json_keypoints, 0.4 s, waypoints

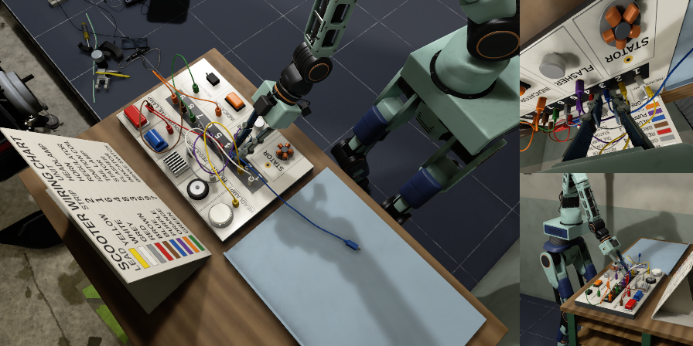R 537 -149 73, 65 0 -76, 1 100 2, 20. Base. Camera 729 269 945, -21 -35 -91, -87 50 1
{"arm": {"points": [459.3, -148.8, 163.9, 537.0, -168.6, 72.4, 537.6, -128.4, 73.0]}, "base": [0.0, 0.0, 0.000]}

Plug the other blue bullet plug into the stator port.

{"arm": {"points": [454.9, -147.5, 170.0, 532.5, -169.2, 78.3, 533.1, -125.1, 79.0]}}
